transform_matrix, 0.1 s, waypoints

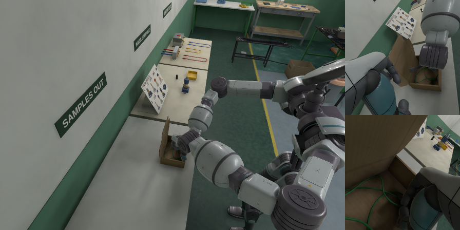R 664 -34 18, 0 0 -100, 33 -94 0, 0, tips 24 45 134, 27 68 135, 9 56 78. L 658 219 293, 0 0 -100, -58 81 0, 26, tips 24 -26 133, 25 -90 135, 9 -54 92. Base. Camera 603 927 1166, 11 -75 -65, -98 -19 6
right matrix: 0.945 0.327 0.003 0.664 0.327 -0.945 0.001 -0.034 0.004 0.000 -1.000 0.018; gripper: 0.000; thumb: 0.024 0.045 0.134; index: 0.027 0.068 0.135; middle: 0.009 0.056 0.078
left matrix: -0.814 -0.581 -0.002 0.658 -0.581 0.814 0.000 0.219 0.002 0.001 -1.000 0.293; gripper: 0.026; thumb: 0.024 -0.026 0.133; index: 0.025 -0.090 0.135; middle: 0.009 -0.054 0.092
base: 0.000 0.000 0.000

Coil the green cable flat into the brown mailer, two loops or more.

right matrix: 0.945 0.328 0.005 0.665 0.328 -0.945 0.003 -0.033 0.005 -0.002 -1.000 0.016; thumb: 0.025 0.058 0.126; index: 0.029 0.059 0.132; middle: 0.009 0.056 0.079
left matrix: -0.805 -0.593 0.000 0.658 -0.593 0.805 0.001 0.218 0.000 0.001 -1.000 0.295; gripper: 0.027; index: 0.025 -0.091 0.135; middle: 0.009 -0.055 0.092
